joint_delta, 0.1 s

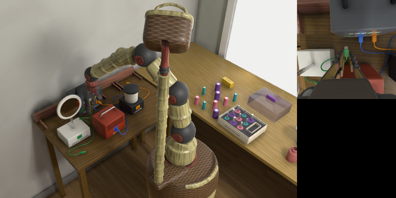R joints -22 13 26 92 2 39 13, 596 238 880, 15 8 -99, 14 -99 -6, 16. Torso joints 102. Base. Camera -783 827 2221, 61 -45 -65, -58 -81 2

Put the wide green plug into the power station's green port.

R507582484432495578487493 B500500500
